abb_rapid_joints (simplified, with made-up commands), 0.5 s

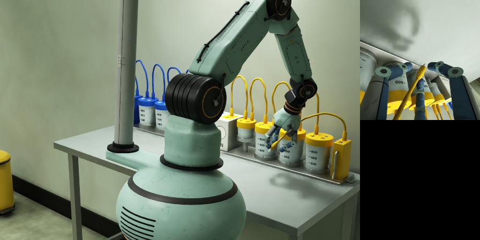R joints 3 42 101 41 37 -137, 522 72 113, 6 39 -92, -19 91 38, 38, tips 0 -27 147, 23 14 146, -23 14 147. Torso joints 315. Base. Camera -970 -802 676, 72 64 -27, 67 -75 0
MoveAbsJ [3.0,41.7,100.9,41.1,37.4,-137.2], v10, fine, tool0;
g_MoveTo 38.0;
Set_thumb [0.0,-26.8,146.7];
Set_index [23.1,13.9,146.3];
Set_middle [-23.2,14.1,146.7];
Set_torso [315.0];
Set_base [0.0,0.0,0.0];

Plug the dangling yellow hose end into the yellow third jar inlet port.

MoveAbsJ [2.0,40.9,102.5,42.7,33.8,-135.4], v20, fine, tool0;
g_MoveTo 10.2;
Set_thumb [0.0,-11.9,146.9];
Set_index [13.0,7.5,146.4];
Set_middle [-11.1,6.5,147.1];
Set_base [-0.1,0.1,0.0];
